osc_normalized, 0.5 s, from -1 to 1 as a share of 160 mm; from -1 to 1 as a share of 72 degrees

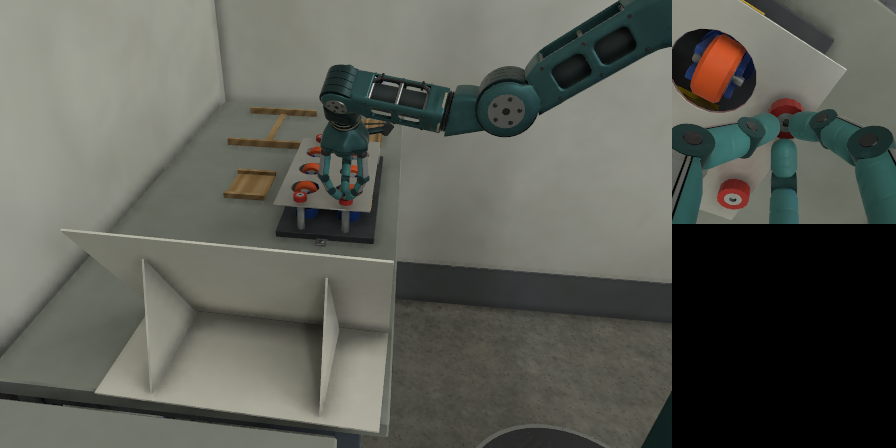R 547 265 113, -1 1 -100, -73 69 1, 9, tips 0 -13 152, 11 7 153, -11 7 153. Base. Camera -176 830 632, 67 -50 -55, -60 -80 1

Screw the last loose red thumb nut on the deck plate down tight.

[-0.004, 0.001, -0.023, -0.003, 0.001, 0.690, 0.87, 0.000, 0.000, 0.000, -0.004, 0.003, -0.006, 0.000, 0.000, 0.000, 0.000, 0.000, 0.000]
